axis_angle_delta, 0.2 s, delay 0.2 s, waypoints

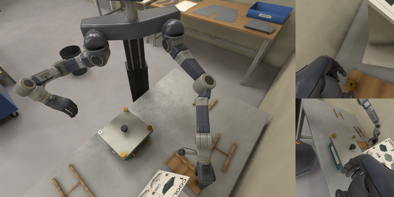R 267 -435 242, 0 -1 -100, 26 97 -1, 40, tips 15 19 124, 21 74 126, 4 74 125, -13 75 122, -28 76 109. L 722 154 60, 0 0 -100, -99 13 0, 25, tips 15 -19 125, 15 -74 126, 7 -43 74, -10 -40 66, -22 -39 60. Base. Camera 855 -88 916, -64 10 -76, 22 97 -5

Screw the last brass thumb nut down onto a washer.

right position: 0.0 0.0 0.1; gripper: 4.0; thumb: 0.0 0.0 0.0; index: 0.0 -0.1 0.0; middle: 0.0 0.0 0.0; ring: 0.0 0.0 0.0; little: 0.0 0.0 0.0
left position: 0.3 0.2 -0.7; rotation: 0.63 -0.48 -0.61 0.8; thumb: 0.0 0.0 0.0; index: 0.0 0.0 0.0; middle: 0.0 -0.1 -0.1; ring: 0.0 -0.1 -0.2; little: 0.0 0.0 0.0
base: 0.0 0.0 0.0
